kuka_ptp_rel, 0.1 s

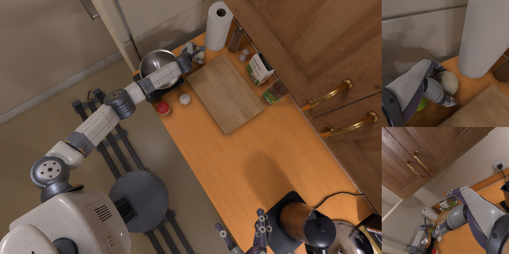R joints 49 63 -10 130 -104 55 -78, 485 -176 1402, 26 94 -21, 96 -26 4, 96, tips 15 -12 123, 21 106 124, 4 106 125, -13 107 122, -28 104 102. L joints 61 27 -43 31 15 -50 102, 797 476 945, 52 -14 -84, -18 -98 5, 83, tips 15 2 125, 21 -96 126, 4 -96 125, -12 -96 121, -27 -90 109. Torso joints 792. Camera 438 15 2018, 11 14 -98, 85 -53 2

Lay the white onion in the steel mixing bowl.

L: GRIP(75.8)
L: SET_middle({middle_x 0.0, middle_y 1.9, middle_z 0.0})
L: SET_ring({ring_x 0.0, ring_y 1.8, ring_z 0.0})
L: SET_little({little_x 0.3, little_y 1.4, little_z -0.2})
